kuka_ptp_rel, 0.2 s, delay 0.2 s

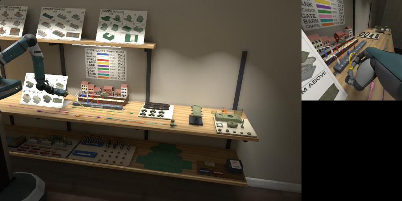R joints -52 49 131 -56 55, 342 423 121, -10 67 -73, 98 19 4, 2, tips 17 34 107, 19 57 108, 7 45 63. Torso joints 787. Base. Camera 1370 -1366 822, -13 93 -35, 99 15 4

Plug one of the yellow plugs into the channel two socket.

PTP_REL {A1 0.58, A2 -0.05, A3 -6.12, A4 6.19, A5 0.06}
GRIP(0.0)
